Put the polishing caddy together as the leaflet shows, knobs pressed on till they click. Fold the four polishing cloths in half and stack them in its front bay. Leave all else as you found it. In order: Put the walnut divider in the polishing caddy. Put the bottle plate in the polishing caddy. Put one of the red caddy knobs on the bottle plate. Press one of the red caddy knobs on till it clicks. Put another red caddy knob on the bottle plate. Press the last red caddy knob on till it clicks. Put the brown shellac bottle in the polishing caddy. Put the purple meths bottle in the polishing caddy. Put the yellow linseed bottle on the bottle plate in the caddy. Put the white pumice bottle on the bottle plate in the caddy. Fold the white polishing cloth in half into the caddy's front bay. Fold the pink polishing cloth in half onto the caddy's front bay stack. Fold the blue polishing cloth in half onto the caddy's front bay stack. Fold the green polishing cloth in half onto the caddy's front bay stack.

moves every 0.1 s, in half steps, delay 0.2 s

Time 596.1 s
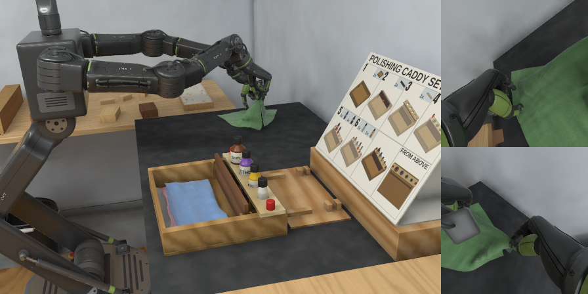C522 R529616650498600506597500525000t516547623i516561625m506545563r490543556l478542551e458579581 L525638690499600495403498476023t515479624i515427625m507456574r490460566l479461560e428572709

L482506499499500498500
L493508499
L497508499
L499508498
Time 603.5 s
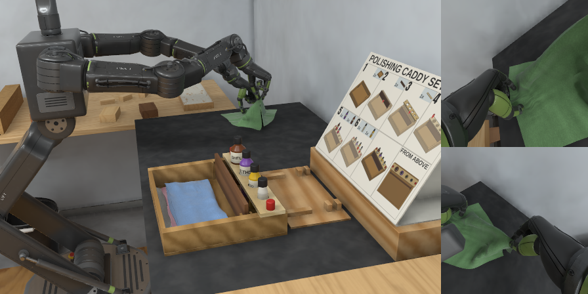C522 R528616650498600506597500525000t516547623i516561625m506545563r490543556l478542551e458579581 L523642691501600494403499475024t515480624i515426625m507456574r490460566l479461560e427574710

Lt500500501
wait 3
Lt500495500i500504501
Li500504500
Lt500494500i500505500
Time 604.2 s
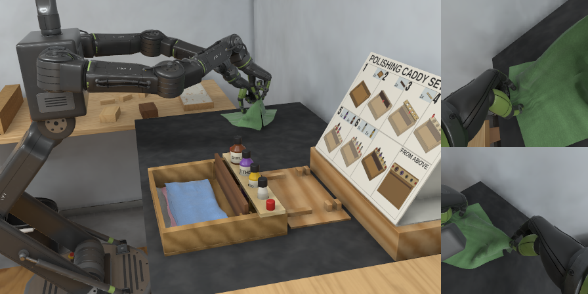C522 R528615650498600506597500525000t516547623i516561625m506545563r490543556l478542551e458579581 L523642691501600494403499475023t515479625i515427625m507456574r490460566l479461560e428574710

Lt499495500i500507500
Lt499495500
Lt500495499i501503499
Lt500495500
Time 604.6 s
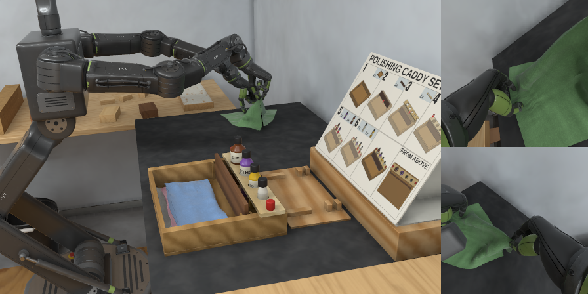C522 R529616650498600506597500525000t516547623i516561625m506545563r490543556l478542551e458579581 L524641691501600494403500475016t515473625i514429626m507456574r490460566l479461560e428574710

L493504499t500496500
Lt500497500i500501500
L495504498t500495500
Lt500495500i500501500
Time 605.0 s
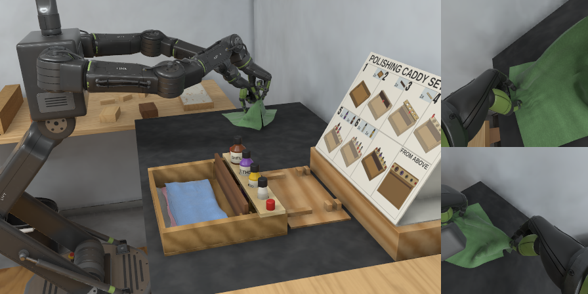C522 R528616650498600506597500525000t516547623i516561625m506545563r490543556l478542551e458579581 L523642691501600494403499475011t515469625i515428626m507456574r490460566l479461560e428574710

Lt500495500
L496506500t500493499
Lt500494499
Lt501493498i501506499
L496504500t501489496i501511498m500500498r500500498l500500498
Lt501487495i501513497m500500497r500500497
